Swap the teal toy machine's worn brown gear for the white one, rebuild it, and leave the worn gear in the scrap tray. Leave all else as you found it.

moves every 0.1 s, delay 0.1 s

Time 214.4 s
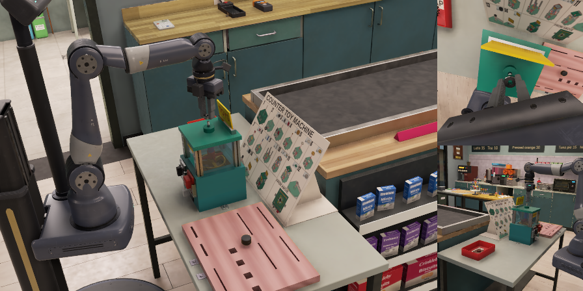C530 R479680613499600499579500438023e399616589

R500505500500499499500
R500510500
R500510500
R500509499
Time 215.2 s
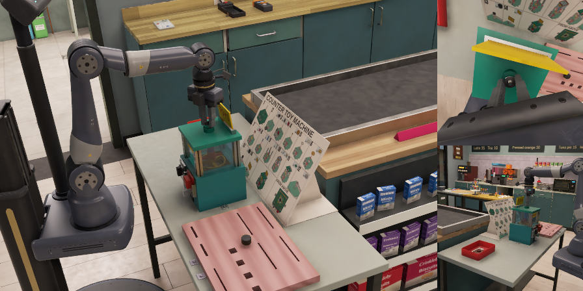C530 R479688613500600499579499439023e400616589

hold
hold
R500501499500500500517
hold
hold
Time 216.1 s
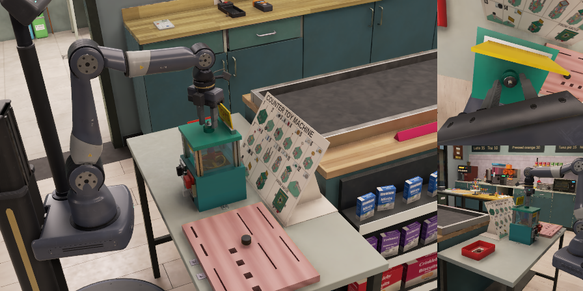C530 R479687613500600499579499439040e399616589

R502475494500499500500
R505479485500497500504
R509490474500493500500
R512503464500489501500
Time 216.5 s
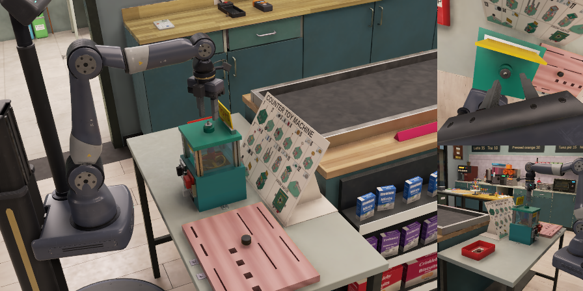C530 R481679607500600499583499444044e399616587

R515514459500485500500
R517522455500482500500
R516526456500481500500
R515529457500481500500
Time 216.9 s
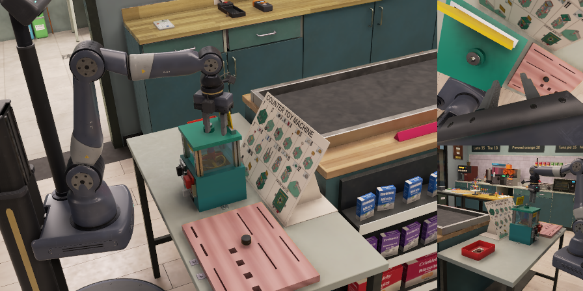C530 R487687589499600500594501466044e404617584

R515531458499481500500
R514532459499481500500
R514533460499481499500
R514533461500482499500
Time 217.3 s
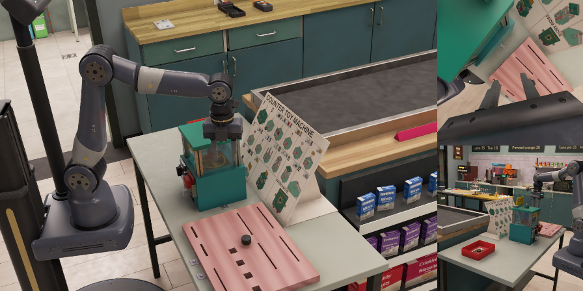C530 R493702571499600500600501494044e413619580

R514533462500482500500
R514535463499485500500
R513536464499490499500
R512537465500495499500
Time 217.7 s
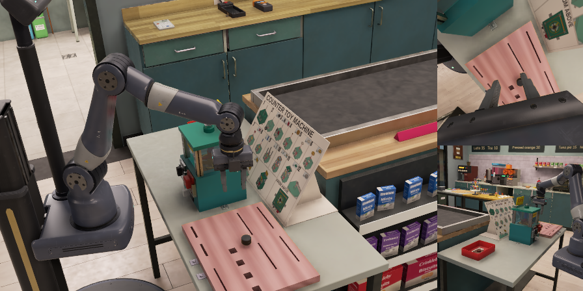C530 R498717554499600500599501516044e424625573

R512538466
R511537470
R509537474
R507530482
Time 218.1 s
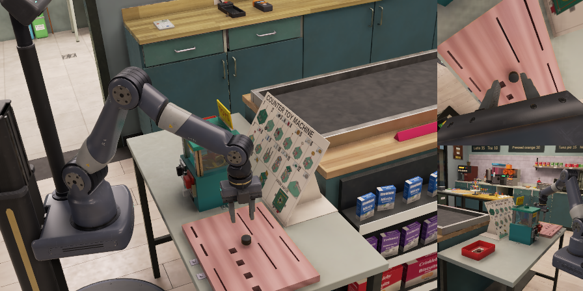C530 R502734541499600500598501517044e434633565

R503522490
R500511496
R499504499
hold
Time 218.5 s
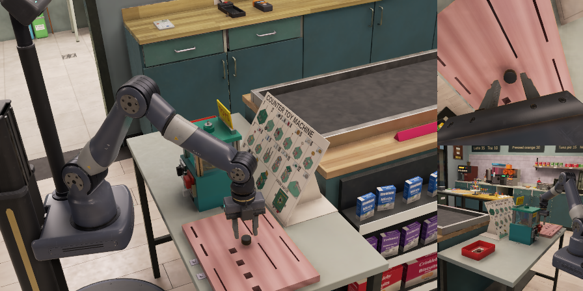C530 R503740538499600500599501517044e437636562

hold
hold
hold
R499499501
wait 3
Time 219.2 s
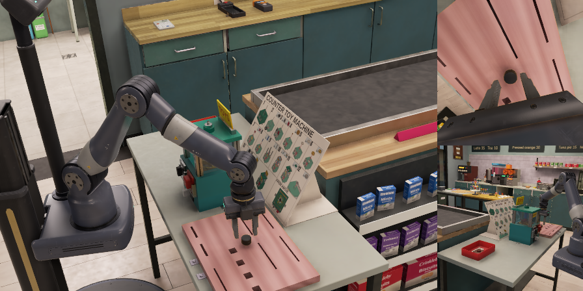C530 R503740538499600500599501517044e437635563

R500506500
R500512500
R500514501
R499512501
R499507500
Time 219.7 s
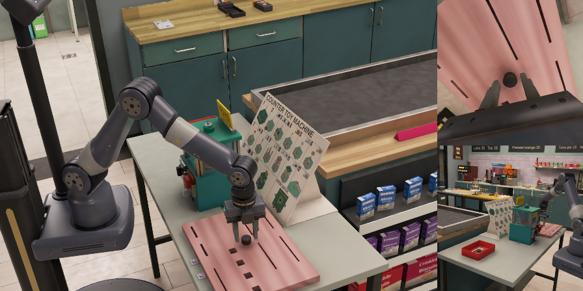C530 R503745539499600500599501517044e439638562

hold
hold
R499499500500500500460
R499500500500500500460
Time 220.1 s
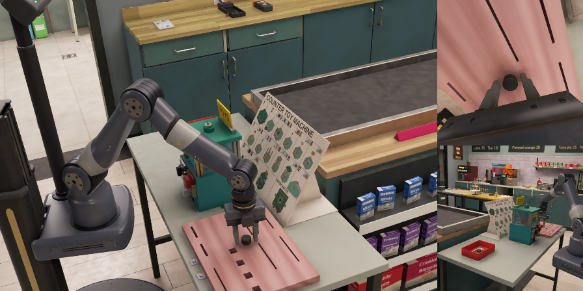C530 R503746538499600500599501517044e440638562

R499500500500500500460
hold
hold
hold
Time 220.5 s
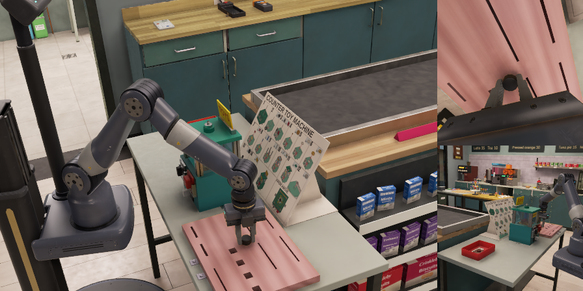C530 R503746538499600500599501517028e440638562

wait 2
R500493500
R500485500
R500473500
R499463500
R498455501500499500500
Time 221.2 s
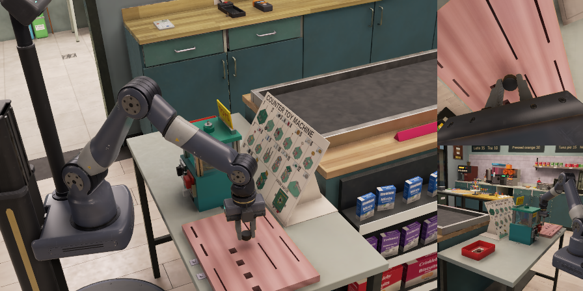C530 R503738538499600500599501517028e435634563

R497451504500497500500
R495451511500493500500
R493453518500489501500
R490457524500485501500
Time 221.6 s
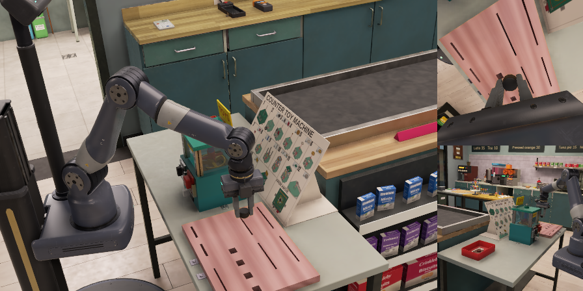C530 R502718542499600499597501524028e427627568

R488461529500482500500
R487465532500482500500
R486466535500482500500
R486470536501482500500
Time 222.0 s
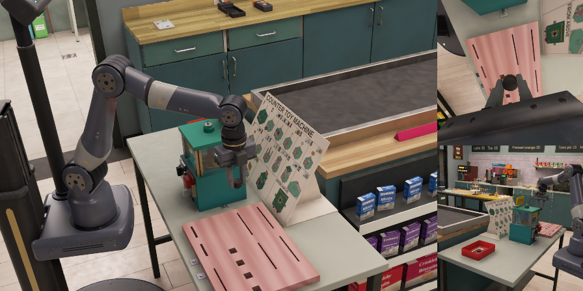C530 R498701555499600499588501548028e418622575

R485471538501481500500
R485474538500482501500
R485475539500482501500
R484476540501482500500
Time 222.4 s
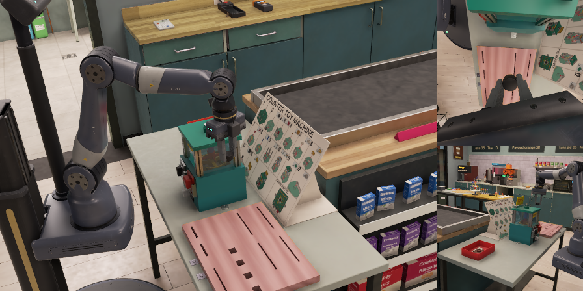C530 R492689572499600499571502571028e409618581

R484478540501482500500
R483480542501482500500
R484483542500482500500
R483485543500482500500
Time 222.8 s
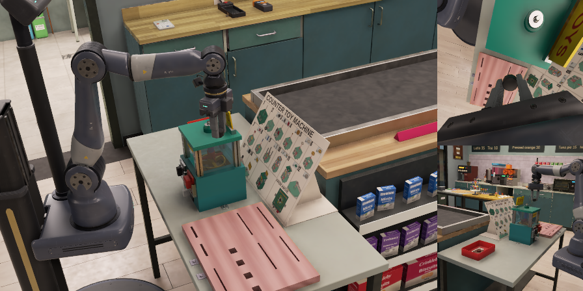C530 R486680590499600499549501587028e402616585

R483487544501483500500
R484494541501487501500
R486500536501491501500
R491506523
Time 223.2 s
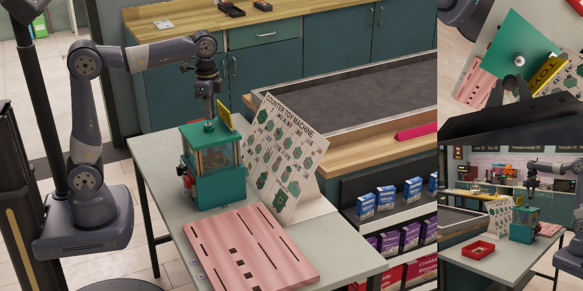C530 R480676608499600499528501596028e399616588

R495509511500499500500
R498506503
R499502500
hold
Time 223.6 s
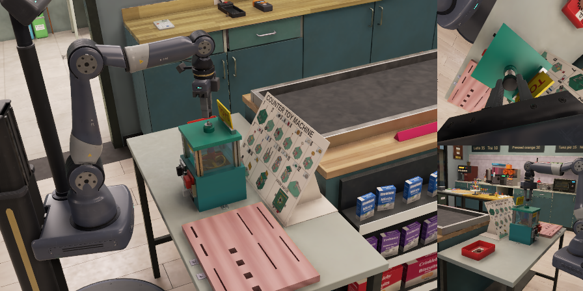C530 R479679613499600499526501597028e399616589

hold
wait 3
R500500498
hold
hold
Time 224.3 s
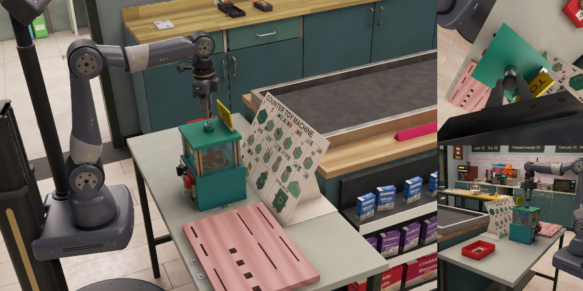C530 R479679613499600499526501597028e399616589

hold
R500505500
R500511500
R499513500
R499511499
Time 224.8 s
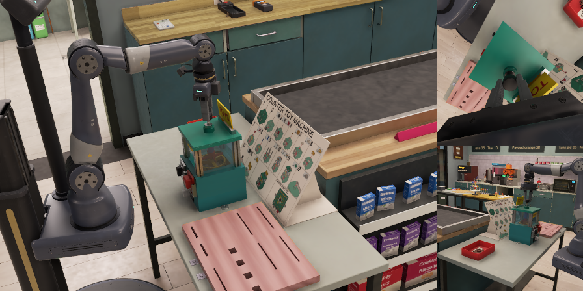C530 R479683613499600499526502597028e399616589

hold
R499501499
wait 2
R499501499500502500500
R499501499500508500500
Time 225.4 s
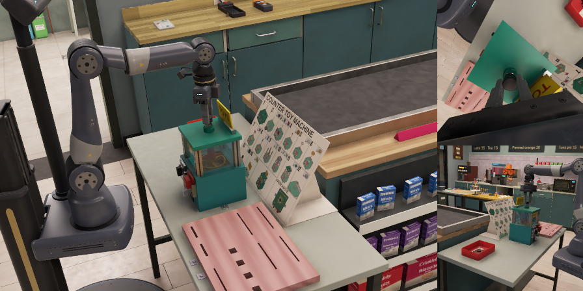C530 R479684613499600499527501596028e399616589

R500501499500526500500
R500501499500543500500
R499501499500551500500
R499501499500552500500
